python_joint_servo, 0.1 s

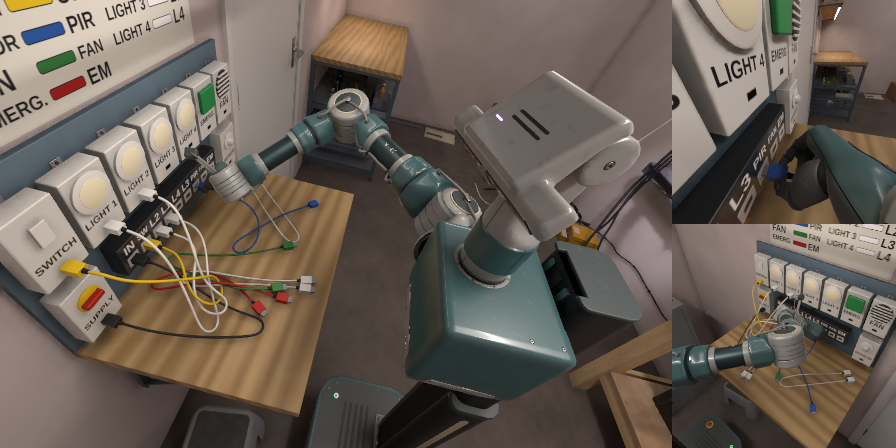R joints 103 46 -124 95 -138 81 -16, 662 -329 124, 63 -6 -77, -1 -100 7, 6, tips 12 33 123, 15 64 126, 7 45 63, -10 43 57, -22 41 52. Torso joints 702. Base. Camera 253 313 738, 3 -71 -71, -97 -19 15
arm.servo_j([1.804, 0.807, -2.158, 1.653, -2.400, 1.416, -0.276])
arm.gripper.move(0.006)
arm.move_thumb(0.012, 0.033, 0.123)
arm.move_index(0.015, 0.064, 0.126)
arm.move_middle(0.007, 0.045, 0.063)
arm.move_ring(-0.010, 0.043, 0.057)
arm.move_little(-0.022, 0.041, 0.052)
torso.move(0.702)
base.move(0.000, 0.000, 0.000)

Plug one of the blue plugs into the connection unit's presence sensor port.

arm.servo_j([1.790, 0.769, -2.147, 1.612, -2.394, 1.407, -0.279])
arm.gripper.move(0.000)
arm.move_thumb(0.021, 0.066, 0.107)
arm.move_index(0.022, 0.027, 0.107)
arm.move_ring(-0.011, 0.043, 0.056)
arm.move_little(-0.021, 0.042, 0.051)
base.move(0.000, 0.000, -0.001)
